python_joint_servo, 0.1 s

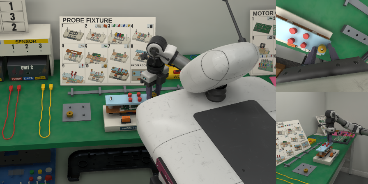R joints 60 86 -64 110 -85 115 29, 681 -64 109, 1 0 -100, 38 -93 0, 39. Torso joints 500. Camera -642 568 1205, 74 -32 -60, -37 -93 3
arm.servo_j([1.039, 1.508, -1.117, 1.927, -1.475, 2.012, 0.505])
arm.gripper.move(0.039)
torso.move(0.500)

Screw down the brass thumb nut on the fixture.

arm.servo_j([1.036, 1.504, -1.114, 1.928, -1.479, 2.017, 0.262])
